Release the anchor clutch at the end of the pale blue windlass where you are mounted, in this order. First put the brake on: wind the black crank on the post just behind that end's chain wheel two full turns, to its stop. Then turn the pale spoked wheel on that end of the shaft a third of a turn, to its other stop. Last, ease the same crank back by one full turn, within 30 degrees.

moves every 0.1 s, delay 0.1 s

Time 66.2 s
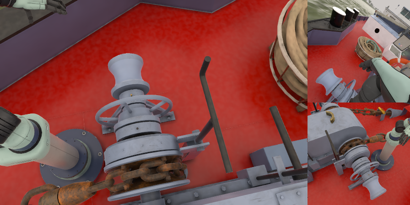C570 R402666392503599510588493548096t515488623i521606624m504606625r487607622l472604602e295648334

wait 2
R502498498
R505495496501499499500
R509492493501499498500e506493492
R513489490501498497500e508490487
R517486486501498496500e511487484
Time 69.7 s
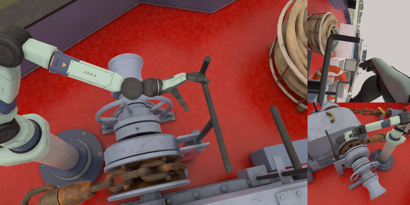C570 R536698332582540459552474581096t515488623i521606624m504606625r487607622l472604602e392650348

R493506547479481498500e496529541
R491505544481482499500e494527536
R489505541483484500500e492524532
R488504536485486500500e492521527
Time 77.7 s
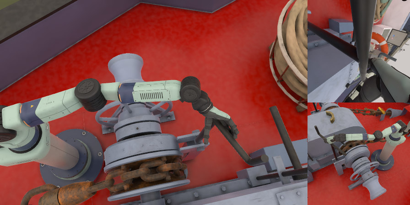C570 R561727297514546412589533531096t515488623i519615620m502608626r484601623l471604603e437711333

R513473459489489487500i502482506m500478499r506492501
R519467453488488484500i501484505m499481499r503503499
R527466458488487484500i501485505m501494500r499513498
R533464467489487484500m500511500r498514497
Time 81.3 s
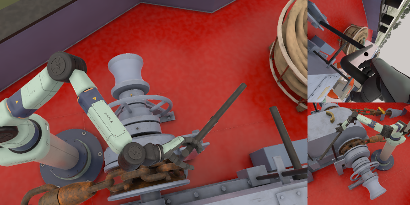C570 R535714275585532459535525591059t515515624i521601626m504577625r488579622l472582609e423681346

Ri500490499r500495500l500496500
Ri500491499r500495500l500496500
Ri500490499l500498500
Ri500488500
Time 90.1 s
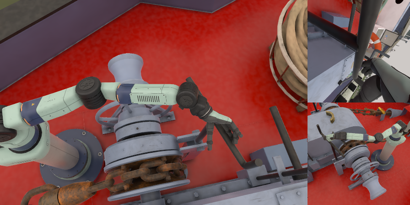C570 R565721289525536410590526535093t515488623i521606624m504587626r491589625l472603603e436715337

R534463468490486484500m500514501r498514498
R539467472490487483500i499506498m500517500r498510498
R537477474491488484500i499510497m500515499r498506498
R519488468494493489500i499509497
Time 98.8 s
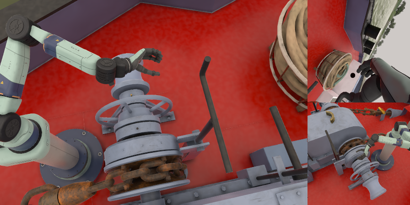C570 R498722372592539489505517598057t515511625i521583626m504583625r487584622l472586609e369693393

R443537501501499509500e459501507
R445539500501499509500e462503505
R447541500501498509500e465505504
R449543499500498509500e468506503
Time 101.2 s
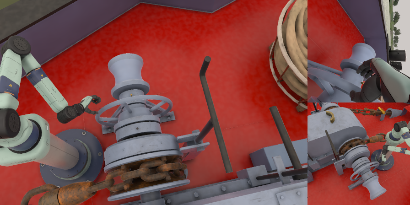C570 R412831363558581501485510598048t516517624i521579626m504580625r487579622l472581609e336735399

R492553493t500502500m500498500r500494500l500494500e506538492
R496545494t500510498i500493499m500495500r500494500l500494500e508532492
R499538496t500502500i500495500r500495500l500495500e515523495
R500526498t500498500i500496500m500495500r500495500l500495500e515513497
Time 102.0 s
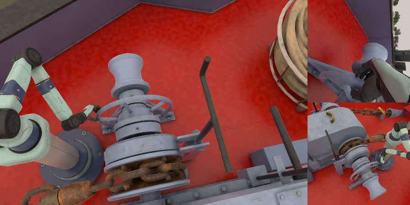C570 R409854360558581501485510598033t515519625i521566626m504569625r488566622l472568609e341752396

Ri500495500m500495500r500495500l500495500
Ri500494500m500495500r500494500l500495500
Ri500494500m500495500r500494500l500494500
Ri500499500m500495500r500494500l501494500
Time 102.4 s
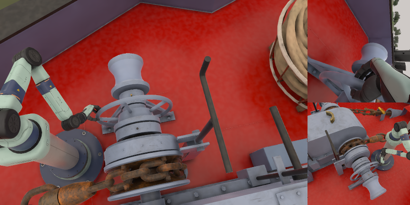C570 R409853360558581501485510598027t515519625i521561626m504563625r487559622l472561609e341752396

Ri500500499m500495500r500494500l501494500
Rm500495500r500495500l500495500
Rt501512498i500492498m500498499r500499500l500499500
Rt502526493i499485495m500495496
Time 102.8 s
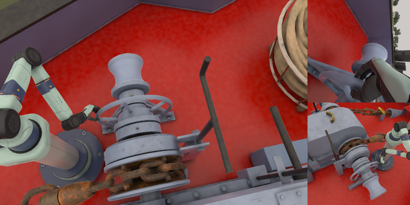C570 R409853360558581501485510598025t515520625i521561626m504558626r487552622l472554610e341752396

Rt503537487i498479492m501491495l501500499
R501497500t504538486i498478491m501490495l500498499
R504489501500500501500t504537485i499476490m501488495r500499500l500497499
R510478503500500502500i502475490
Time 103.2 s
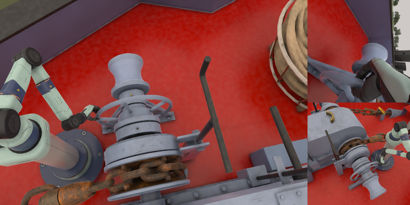C570 R409853360558582500485510598020t515525624i517560626m504559625r487553622l472555609e341752396

R517463504500500503500t502537485
R523452505499501504500t498537485m500490495e510468509
R531447507499501504500e513465508
R537447508499501504500l503495498e517465507
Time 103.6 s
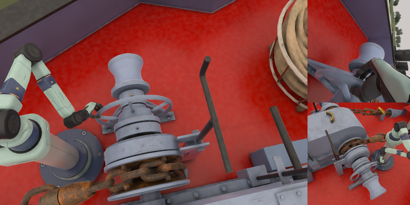C570 R414843361553585500484510598019t519524624i522560626m504558625r487552622l471556610e344746398

R542449509499501504500t497537485r501495497l504494498e523467505
R546452510499501504500e526469503
R550456511500501504500t495538485r501492496l503494498e530473501
R554460511500501503500e533476499
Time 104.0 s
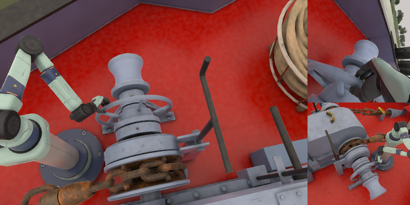C570 R426827364547588498483512598020t520524624i521559626m504557625r487556623l473557610e351735400

R557464512500501503500t500539484i498477490r501491496l500497499e536480497
R560469512500500503500e539484495
R561475512500500504500t499539484r502488495l499500500e541488492
R563481512500501504500e543492490
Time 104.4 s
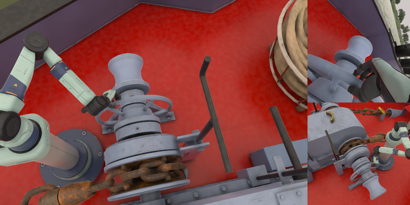C570 R444816368540591497482512598020t526523624i530558626m504557625r486559624l473554609e363727399

R565486512500501504500t493540484i489477489r502487494l500499500e545496488
R566492513500501503500e546500485
R566496513500501503500i492478490r502485493e547503482
R565500513499501503500t497537485i499481492e546505480
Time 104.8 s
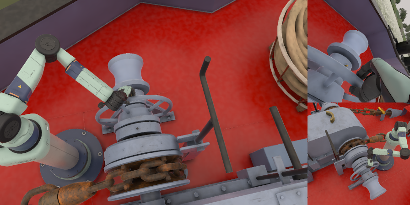C570 R464813373534594495481512598017t521525624i520556625m504557625r486560624l473553609e378726396

R564505513499501504500e547509477
R563511513499501504500e548513473
R562516512500501504500t498537485i495483492r502490496e548517469
R560521512500501504500e548520465
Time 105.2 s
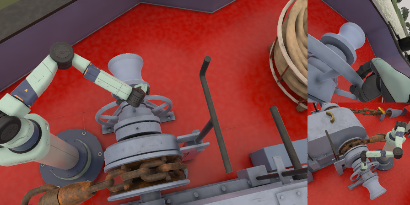C570 R484816377527596494480512597015t521526624i525553625m505559626r486557623l473553609e394729388

R557526512500502504500m500487493r502492497e547524460
R554531511499502504500
R550534511499501504500t498534486m500484493
R544534510499501503500
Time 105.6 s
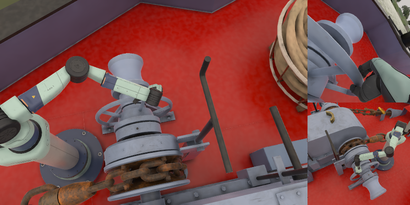C570 R501826381521597492480512597012t522529623i528550624m505562626r487555622l473553609e410737375

R536531508500501502500i492488494m500482492r501495498
R526523506500501501500m501481491r501498499
R516513505m501485494r501496498
Ri499485493
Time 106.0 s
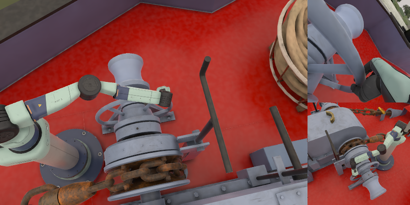C570 R511836383516598492479512597012t520530623i520552624m505563627r487552621l473553609e423747358

hold
hold
R502493502t500527489i500487494m500487495r501496498
R499488501500501498500t499512497i500495498m500494498r500498499
R498487501500501498500t500499500i499501500m501500500r500501500l500501500
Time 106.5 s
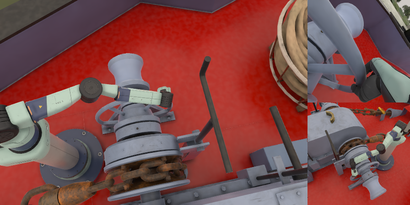C570 R512837383517598492479512597012t520530623i521551624m504563627r487552621l473553609e424748355

R498487501t500497500i498502500m501502499r500503500l500503500
R499488502t500496499i499502499m500503499r500504500l500505500
R500490501t498488500i499514499m500509498r500518500l499521501
R501488501t496485501i500521499m499513499r500523500l499523501
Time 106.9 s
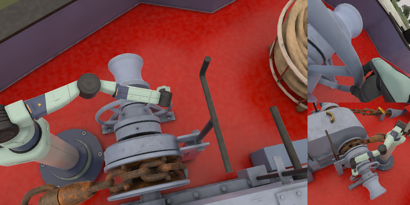C570 R511834383518598492480512597023t520525623i520560626m505566627r487555621l473556609e422745359

R500483500t495494501i500514499m500504499r501512500l500511500
R498467499t497495501i501510500m500506500r500511500l500510499
R497450497500501500500t499501500i501503500m500504500r500506500
R497442495503504503500e493467517
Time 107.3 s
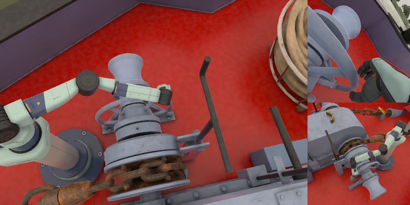C570 R511828383518598492480512597048t515513624i520578625m504576626r487575622l472576610e421742362

R498443493506507506500e498469508
R499449491510511509500
R500453490512514511500
R501455489513515512500
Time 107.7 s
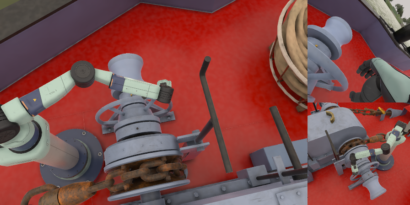C570 R510808381513599497487505599051t515514624i521580625m504580626r487580622l472582609e420730366

R502456488513515512500
R502456486513515512500
R502457485513515512500
R502457485514515512500e506476488
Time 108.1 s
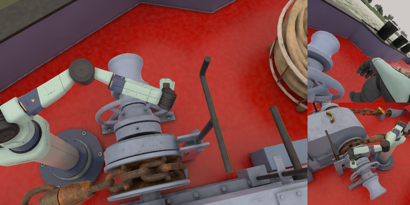C570 R510792377500599511505489599051t515514624i521580625m504580626r487580622l472582609e423720363

R502458484514516512500
R502458484514515512500
R503458482514515512500
R503458482513515512500
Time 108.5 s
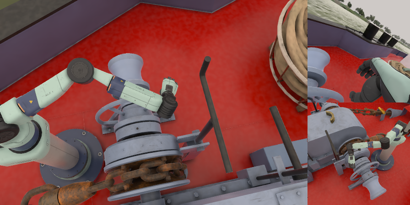C570 R510777373489595529526475593051t515514624i521580625m504580626r487580622l472582609e425711359

R503459482513515512500
R503459481513515512500e502476488
R504460481514515512500e501477488
R505460480514515512500e500477487
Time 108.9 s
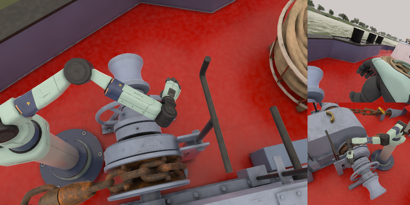C570 R511762367483587546547466582051t515514624i521580625m504580626r487580622l472582609e426702354

R505461480514515512500e500476487
R506460480513515512500e498476487
R506460480513516512500e497475488
R507461481513516512500e496476488
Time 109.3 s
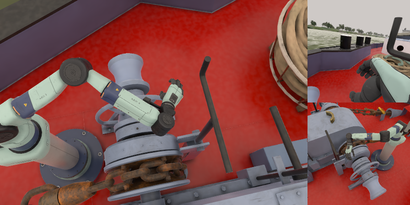C570 R513748360481575563566462565051t515514624i521580625m504580626r487580622l472582609e426693349

R507461481514515512500e496476488
R509461480514515512500e495477488
R510461481514515511500
R511462483513515511500
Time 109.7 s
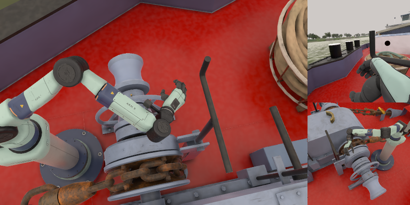C570 R516734354484561578582464545051t515514624i521580625m504580626r487580622l472582609e425685345

R513462484513515512500
R515462486513515512500
R517462488514516512500e492482495
R520464492514516511500
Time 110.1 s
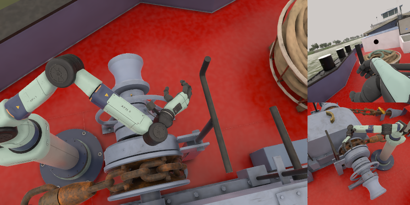C570 R520719349492545589593471524051t515514624i521580625m504580626r487580622l472582609e423677341

R523466497514516512500
R527469504513515512500
R530473511513515512500
R531480519513515511500
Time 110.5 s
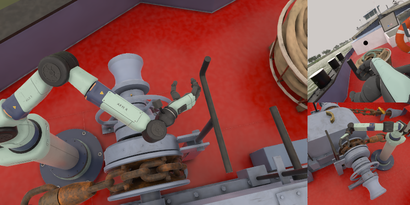C570 R529707347504530595599483501051t515514624i521580625m504580626r487580622l472582609e420672340

R531486524514516511500e493500513
R530492529514516511500
R528497534513515511500e493500513
R524501540509511508500e495499507
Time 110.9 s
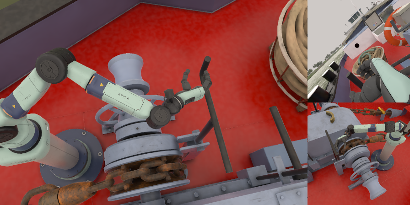C570 R541700356520514597598501480051t515514624i521580625m504580626r487580622l472582609e417671345

R519503544e498499502
R516505542e503503499
R515504534e506507499
R511503521
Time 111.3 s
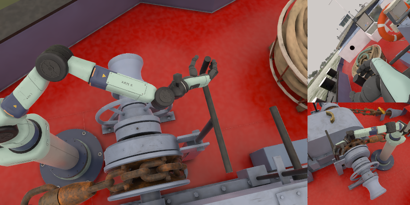C570 R548700369526509596596508473051t515514624i521580625m504580626r487580622l472582609e417671345

hold
R501501503
hold
hold
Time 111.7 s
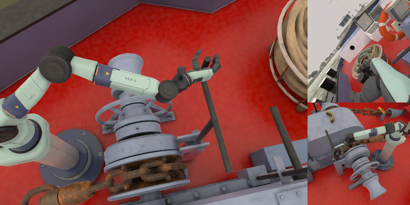C570 R550701375526509596596507473051t515514624i521580625m504580626r487580622l472582609e418673345

R480500500499500501500
R461500499
R447499493499499502500e463462509
R445500485498499502500l501494501e462463505
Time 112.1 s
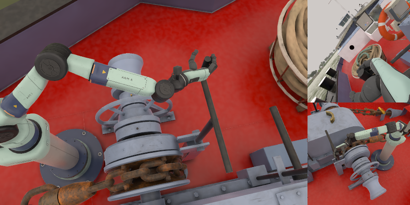C570 R545701375527510596596508473051t515514624i521580625m504580626r487580622l472588608e414669346

R446500477498501503500l501490502e463464500
R448500471498503503500l500488503e463465496
R452500466499505503500l500487503e465467493
R458500465499507503500l500486503e467471493
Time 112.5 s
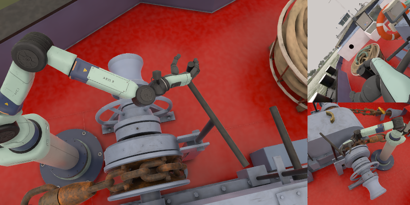C570 R528701368526512596596508473051t515514624i521580625m504580626r487580622l473590607e403657347

R476501477499513503500l499485502e471480501
R495503493499519503500l499483502e475491512
R509504504500523503500l499483502e479499522
R513504506500525503500t500503500i500497500m500497499r500497500l499491502e481506528
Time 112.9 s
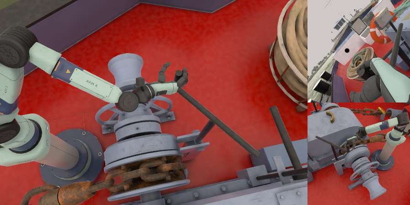C570 R520701359538513592592508461051t515514624i521580625m504580626r487580622l473586608e394651347

R515504505500526503500t500509499i500496500l499497500e483512533
R516504504500526502500t501521497i500490499m500494499e486519539
R517504500500525502500t502531492i499484497m500491498e489528543
R517503497500525501500t499493501i500502501m500500501
